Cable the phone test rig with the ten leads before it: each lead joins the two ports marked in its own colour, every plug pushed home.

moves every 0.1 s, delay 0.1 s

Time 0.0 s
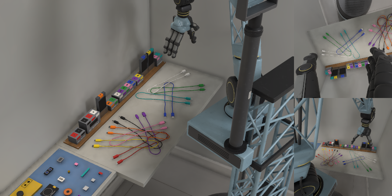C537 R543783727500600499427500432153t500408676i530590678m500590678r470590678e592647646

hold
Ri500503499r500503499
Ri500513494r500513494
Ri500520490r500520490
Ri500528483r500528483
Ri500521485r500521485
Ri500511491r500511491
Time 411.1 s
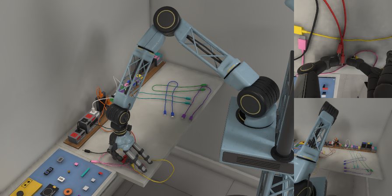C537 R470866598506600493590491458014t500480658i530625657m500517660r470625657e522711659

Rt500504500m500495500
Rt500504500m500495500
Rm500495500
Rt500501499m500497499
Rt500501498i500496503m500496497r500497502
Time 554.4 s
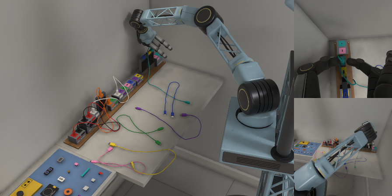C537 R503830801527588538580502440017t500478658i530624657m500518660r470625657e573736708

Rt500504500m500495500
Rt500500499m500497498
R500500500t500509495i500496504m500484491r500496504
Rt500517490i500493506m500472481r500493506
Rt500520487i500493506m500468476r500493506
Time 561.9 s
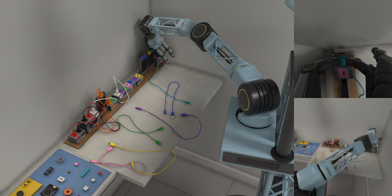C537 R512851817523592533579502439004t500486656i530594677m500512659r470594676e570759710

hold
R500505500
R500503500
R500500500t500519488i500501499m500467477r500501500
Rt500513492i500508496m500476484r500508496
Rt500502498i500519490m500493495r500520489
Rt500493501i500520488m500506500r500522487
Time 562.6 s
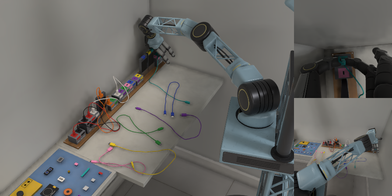C537 R512851817523592533579502439005t500484656i530603673m500512659r470603672e571759710

Rt500493502i500516489m500508501r500520486
Rt500493502i500511491m500509502r500513490
Rt500494502i500510492m500505501
Rt500495502
R500500500t500496502
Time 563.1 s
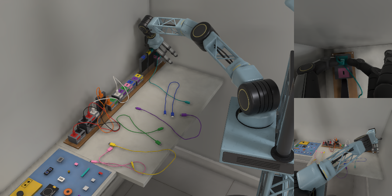C537 R512851817523592533579502439020t500478657i530624658m500520660r470625657e571759710

R500497500i500501499
R500493500m500500501
R500491500m500499500
R500490500t500499501m500499500
R500490500t500502500
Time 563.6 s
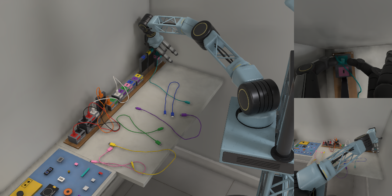C537 R512848817523592533579502439022t500475659i530625657m500520660r470625657e571757710

R500490500
R500491500t500503499
R500491500
R500494499t500501499
R500497499
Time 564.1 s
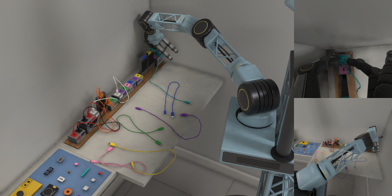C537 R512843817523592533579502439020t500477658i530625657m500520660r470625657e572754710

hold
Rt500501500m500498500
Rt500505500m500495500
Rm500495500
Rt500505500m500495500
Rt500504500m500495500
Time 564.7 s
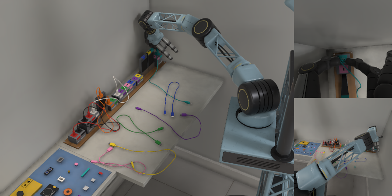C537 R512843817523592533579502439011t500481658i530625657m500515660r470625657e572754710

Rt500504500m500495500
Rt500504499m500499500
Rt500505499m500500499
Rt500505499
Rt500505499
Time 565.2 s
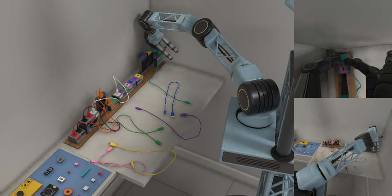C537 R512843817523592533579502439006t500486659i530625657m500514660r470625657e572754710

Rt500505499
hold
Rt500503498i500499501m500493497
Rt500511492i500495505m500480488r500496503
Rt500518486i500493506m500470478r500493506
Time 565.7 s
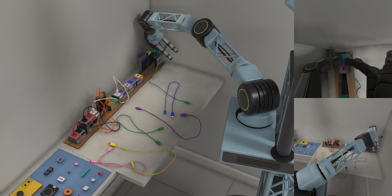C537 R512843817523592533579502439004t500488658i530624658m500514660r470623658e572754710

Rt500521484i500492507m500467475r500492506
Ri500491507r500492506
Ri500493505r500492506
Ri500494504r500492505
Ri500495503r500492505
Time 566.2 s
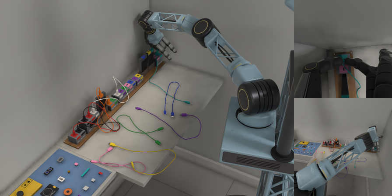C537 R512843817523592533579502439004t500488658i530610669m500514661r470611668e572754710

Ri500495503m500466474r500492505
Ri500494503r500492505
R500502500i500494503r500492505
R500504500t500521484i500495503r500493503
R500506500i500494503r500496502
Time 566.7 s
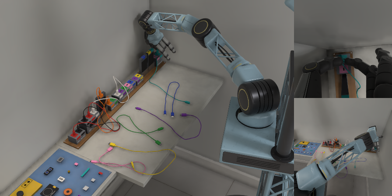C537 R512843817523592533579502439004t500488658i530602673m500514661r470599675e572754710

R500509500
R500511500i500497501r500497501
R500511500i500497501m500466475r500497501
R500512499
R500514499
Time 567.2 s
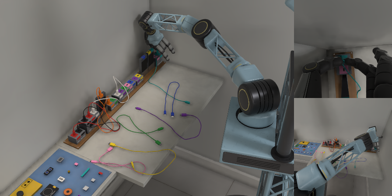C537 R512844818523591533579502439004t500488658i530596676m500515660r470595676e571755710

R500515500
R501515500
R501513499
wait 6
R501514499
R501515499
R501517499
R501518499
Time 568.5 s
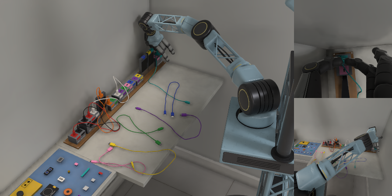C537 R512846818523591534579503439004t500487658i530595676m500514660r470595676e571756710

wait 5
R500519499
R500521499
R501522499
R501523499
hold
R500523499
hold
hold
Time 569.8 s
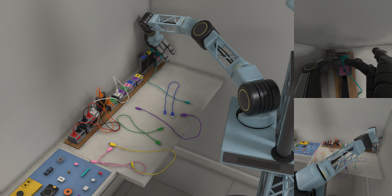C537 R512846818523591534579503439005t500487657i530595676m500514659r470595676e571757710

hold
R500524499
R500526499
R501527499
R501528498
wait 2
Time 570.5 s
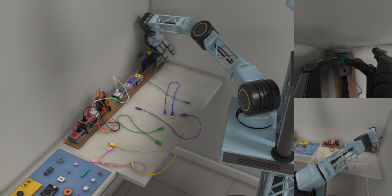C537 R512847818522591534579503439005t500486656i530595676m500514658r470595676e571757710

hold
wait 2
R500513499
R500502499t500522488m500467479
R500500499t500515491i500507497m500475485r500508496
Rt500502497i500519489m500492495r500517491
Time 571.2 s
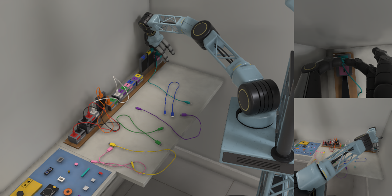C537 R512846818523592533579502439004t500487658i530596676m500514660r470595676e571756710

Rt500492500i500519489m500505499r500522487
Rt500490501i500516489m500507500r500519487
Rt500490501i500514489m500508501r500514489
Rt500492501m500504501r500509493
R500500500
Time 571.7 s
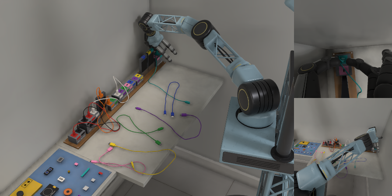C537 R512847817523592533579502439019t500478658i530621660m500520660r470621660e571756710

R500499500t500499500
R499496498t500502500
R498491495t500503500
R498484493
R497479492
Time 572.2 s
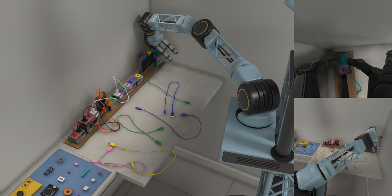C537 R512844816523592533579502439021t500477658i530624657m500521660r470625657e573752710

R496475489
R495474488
R497482492
R499493497
hold
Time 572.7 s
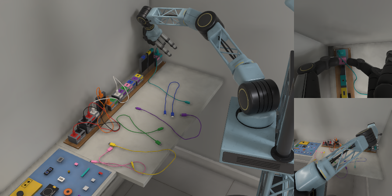C537 R510833812523591533579502439020t500478658i530625657m500521660r470625657e576744710

hold
hold
hold
hold
R499505499499495500500m500498500
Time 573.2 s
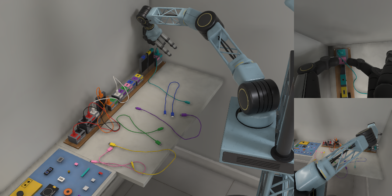C537 R510833812523592533579502439020t500478658i530625657m500521660r470625657e575744710

R499510497497490501500t500504498i500496503m500493497r500497502
R499512497497489501500t500501499i500500501m500498499r500499500
R498512497497489502500t500505498i500496503m500493497r500496503
R497512496497488501500t500499501i500503498m500503502r500502498
R498512497496488501500m500503502
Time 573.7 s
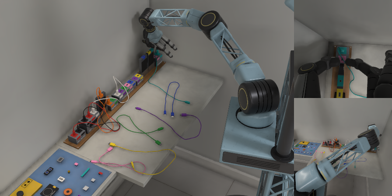C537 R509839810515594532590501455011t500481657i530622659m500515658r470622659e581745712

R499511498496489502500r500503498
R498512498497490502500
R499514498498493501500
R499517499
R499517500
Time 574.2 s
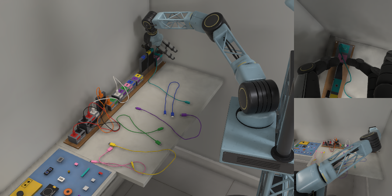C537 R508846809509595529595500469017t500479658i530625657m500519660r470625657e584749713

R500513500
R501508499
R500505499
R500504500
R500503500
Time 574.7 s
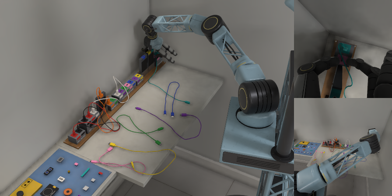C537 R508851809509595529595500469017t500479658i530624657m500519660r470625657e583752713

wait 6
R500500500t500503500m500499500
Rt500506500m500495500
hold
Rm500495500
Rt500503500m500495500
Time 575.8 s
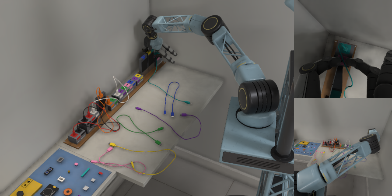C537 R508851809509595529595500469008t500484658i530624657m500514660r470625657e583752713

Rt500503500m500495500
Rt500503500m500495500
Rt500504500m500495500
Rt500504500m500495500
R500498500t500504500m500495500
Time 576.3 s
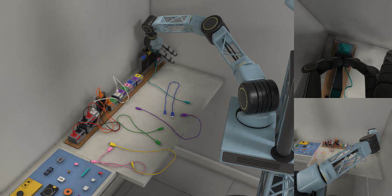C537 R508851809509595529595500469000t500487658i530624657m500508660r470625657e583752713

R500495500t500504500m500495500
R501493500t500505499
R501491499t500505497i500499501m500492495r500498501
R502489498500501500500t500510493i500495504m500484489r500495504
R504486497500502500500t500514490i500491507m500478484r500493506
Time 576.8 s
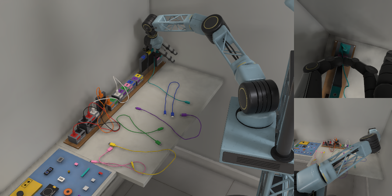C537 R508848809509595529595500469000t500489659i530624658m500507662r470623658e584749713

R508485497500503500500i500492506r500492506
R510487496500504500500t500513491i500492506m500479485r500492506
R512490495500506500500i500492505r500492506
R514493494500506500500i500492505r500492505
R516496494500506500500i500492505r500492505
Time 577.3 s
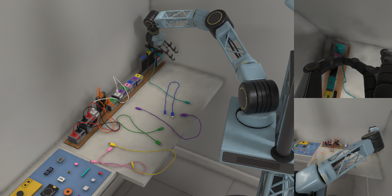C537 R513842807511595529592501461000t500489659i530610668m500507662r470612667e590742713

R516499495500505500500i500492505r500492505
R515503496499503500500i500492505r500492505
R513506496i500491504r500492505
R510505497i500494503r500494503
R506503499i500495502r500497501
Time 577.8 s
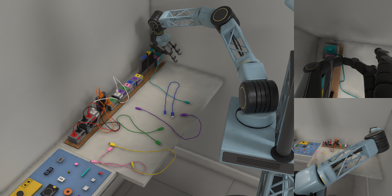C537 R521843805513595528590501456000t500489659i530598675m500507662r470600675e596739714

R502502499
Rr500498501
Rr500497501
hold
hold
hold
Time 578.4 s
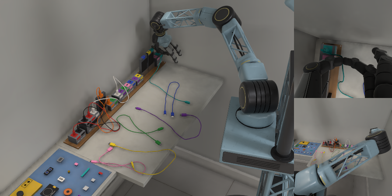C537 R522844805513595527590501456000t500489659i530595676m500507662r470594676e597740714

hold
R500497500
R501494500
R502490499
R502488498
R503486498
R503486498
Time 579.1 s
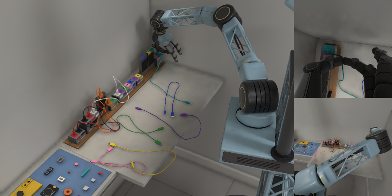C537 R522839805513595528590501456000t500489659i530595676m500507662r470594676e598736714

R503486498
R503486498e506494499
R504486497
R504487497
R502491498
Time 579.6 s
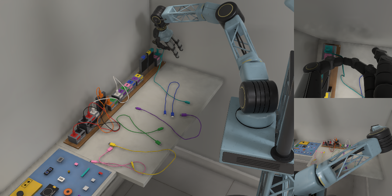C537 R524833804513595527590501456000t500489659i530595676m500507662r470594676e601732713

R501494499
hold
hold
hold
hold
hold
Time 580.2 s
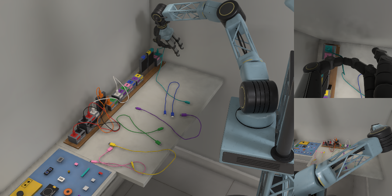C537 R524831804513595527590501456000t500489659i530595676m500507662r470594676e601732713

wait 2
R502502499
R503505498
R504510497
R505513496
R506516496
R505516497
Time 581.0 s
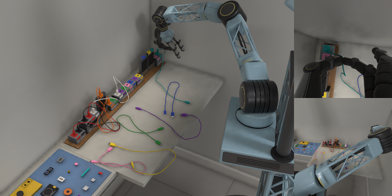C537 R526835802513595527590501456000t500489659i530595676m500507662r470594676e603733713

R503517498
R502516498
R502515498
R502514499
R501511499
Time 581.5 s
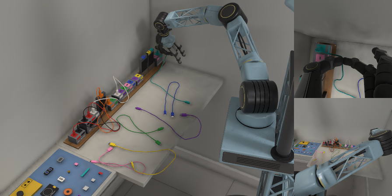C537 R527844802513595527590501456000t500489659i530595676m500507662r470594676e603737714

R501507499r500501500
R501503499t500508493i500507496m500487489r500508496
Rt500497497i500520489m500501495r500520489
Rt500490499i500522487m500511498r500522487
Rt500490500i500520486m500514500r500522485
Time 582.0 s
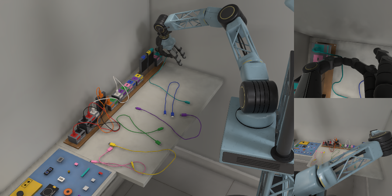C537 R527847802513595527590501456000t500487658i530608669m500507659r470608670e603738714

Rt500490501i500513490
Rt500495500m500505501
Rt500499500
R500499499
R500493498
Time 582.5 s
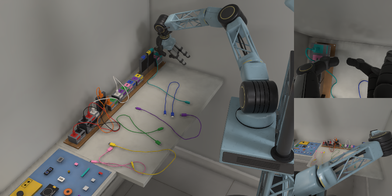C537 R528847801513595527590501456020t500477658i530625657m500520660r470624658e603738714

R500485495
R500474491
R500470488
R500478492
R500492497
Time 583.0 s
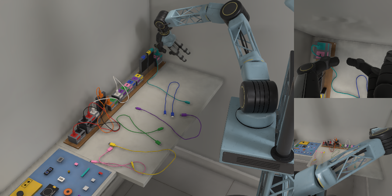C537 R528836798513595528590501456019t500478658i530625657m500520660r470624657e606729712

hold
hold
R500499499
hold
hold
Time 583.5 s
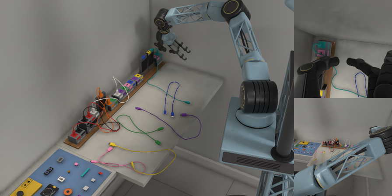C537 R527835797513595527590501456019t500478658i530625657m500520660r470624657e606729712

R498494494505499499500t500502500m500498500
R496490487511497499500t500503499m500497498
R493490481517493500500t500507497i500497503m500490495r500497503e511467489
R494495479520489501500t500501499i500499500m500498499r500500499e510465487
R493499479521486502500t500504498i500498502m500493498r500498502e500460483
